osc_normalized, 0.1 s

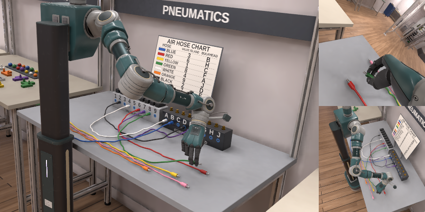R 48 -608 67, 0 0 -100, -98 -18 0, 9, tips 14 32 124, 24 56 125, 6 56 125, -10 41 58, -22 41 52. Base. Camera -1106 -1118 714, 81 48 -32, 53 -85 6

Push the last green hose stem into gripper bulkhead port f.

[0.072, 0.073, 0.021, 0.003, -0.004, 0.120, 1.00, 0.000, 0.000, 0.000, 0.000, 0.000, 0.000, 0.000, 0.000, 0.000, 0.000, 0.005, -0.009, 0.000, 0.000, 0.000, 0.000, 0.000, 0.000]
